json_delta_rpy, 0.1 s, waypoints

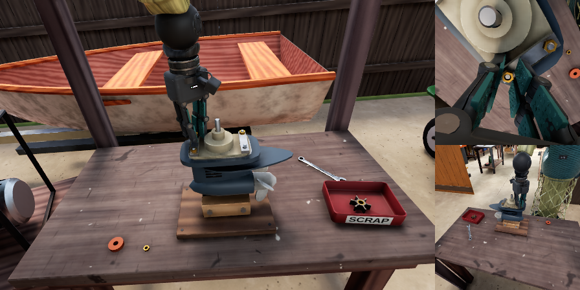R 715 -155 256, 0 0 -100, -74 67 0, 18. Base. Camera 236 -331 553, 80 20 -56, 20 -98 -7

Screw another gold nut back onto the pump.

{"arm": {"position": {"x": 0.0, "y": 0.4, "z": -0.9}, "rotation": {"roll": 0.1, "pitch": -0.1, "yaw": 0.5}, "grip": 0.15}}
